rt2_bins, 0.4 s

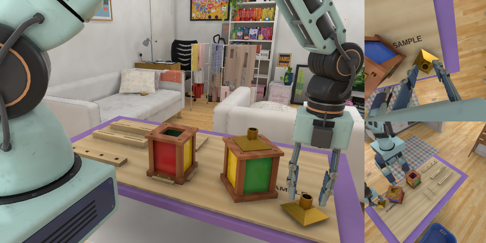R 381 -385 71, 1 0 -100, 1 -100 0, 48. Base. Camera -166 -337 406, 85 40 -34, 42 -91 0

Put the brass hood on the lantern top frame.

0 128 128 121 128 128 128 166 128 128 128
